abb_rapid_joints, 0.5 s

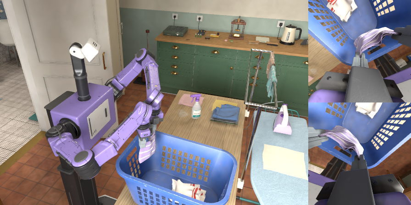R joints 100 32 100 108 -29 -125 79, 409 -54 1174, -6 4 -100, 69 -72 -7, 4. L joints 142 25 55 108 -17 -87 39, 413 63 1173, -6 -3 -100, -72 -69 7, 4. Torso joints 841. Base. Camera 848 -934 2032, -33 78 -53, 92 39 -1
T_ROB_R: MoveAbsJ [100.0,32.2,100.1,108.2,-29.3,-124.8,79.0], vmax, fine, tool0;
T_ROB_R: g_MoveTo 4.1;
T_ROB_L: MoveAbsJ [142.2,24.5,55.1,108.0,-16.8,-86.6,39.2], vmax, fine, tool0;
T_ROB_L: g_MoveTo 4.3;
Set_torso [840.9];
Set_base [0.0,0.0,0.0];

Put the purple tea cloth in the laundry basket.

T_ROB_R: MoveAbsJ [84.6,29.7,98.4,99.5,-40.7,-121.2,69.1], vmax, fine, tool0;
T_ROB_R: g_MoveTo 3.1;
T_ROB_L: MoveAbsJ [125.9,19.9,50.8,99.4,-23.0,-80.8,31.9], vmax, fine, tool0;
T_ROB_L: g_MoveTo 3.0;
Set_torso [843.4];
